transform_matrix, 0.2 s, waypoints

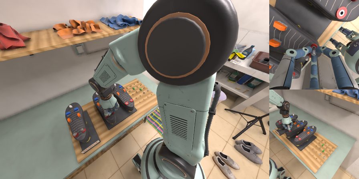R 354 110 188, 0 0 -100, -100 -8 0, 13, tips 0 -16 146, 12 7 146, -13 7 146. Base. Camera 35 163 714, 53 -40 -75, -60 -80 0
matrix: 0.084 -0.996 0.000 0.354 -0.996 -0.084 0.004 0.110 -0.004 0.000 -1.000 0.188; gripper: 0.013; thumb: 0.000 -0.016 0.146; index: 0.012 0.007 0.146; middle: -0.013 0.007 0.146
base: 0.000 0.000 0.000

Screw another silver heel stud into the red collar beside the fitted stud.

matrix: 0.083 -0.997 0.000 0.354 -0.997 -0.083 0.004 0.110 -0.004 0.000 -1.000 0.182; gripper: 0.000; thumb: 0.000 -0.004 0.140; index: -0.004 -0.002 0.137; middle: 0.002 -0.002 0.137
